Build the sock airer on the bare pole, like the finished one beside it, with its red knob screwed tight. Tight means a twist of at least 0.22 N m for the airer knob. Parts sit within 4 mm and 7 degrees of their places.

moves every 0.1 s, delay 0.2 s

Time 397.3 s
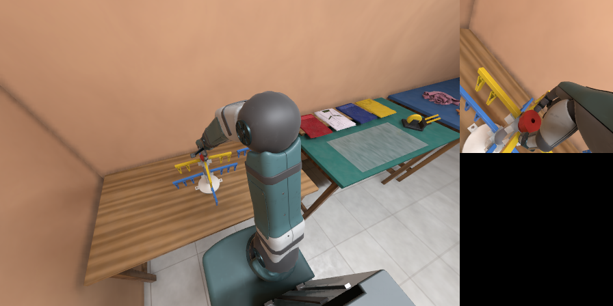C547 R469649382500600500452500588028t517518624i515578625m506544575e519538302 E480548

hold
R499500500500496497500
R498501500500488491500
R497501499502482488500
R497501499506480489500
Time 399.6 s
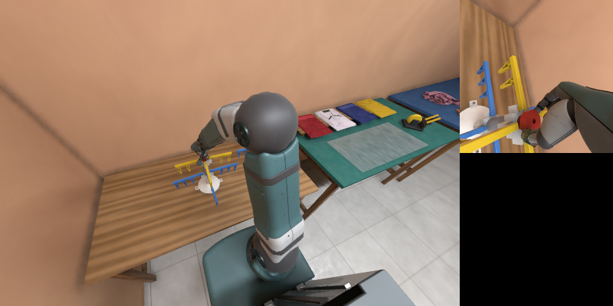C547 R469650382521596520420505560019t515524624i516572625m506544572e518538301 E480548

Rm500500497
Rt504534486m500500497
R501500502498503501500
R501499502495509504500m500500497
R502499503493514506500
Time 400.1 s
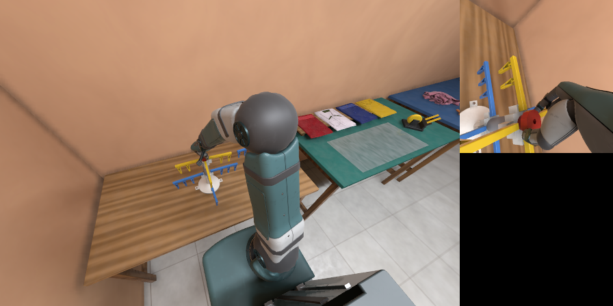C547 R469650382521596519420505560018t514524624i516571625m506544567e518538301 E480548

R503499504492516507500t508536486m500500497
R503499503492517508500
R504499503493517508500
R505499504494517508500t514536486i504467487m500501499
R506499504494517508500
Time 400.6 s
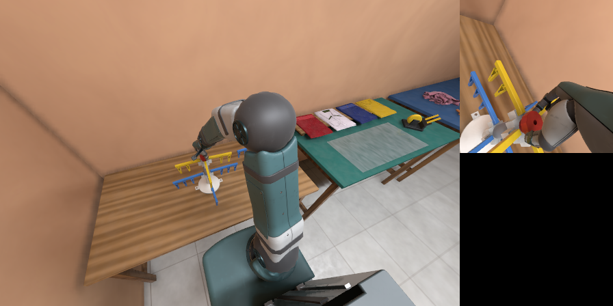C547 R468650382511599503438505578018t507524624i517570625m506544563e517538302 E480548

R507499504495517509500t519536486
R508499504495518509500
R509500504495518509500t524537487i504469488
R510500504496518510500t527536486
R510500503496518510500
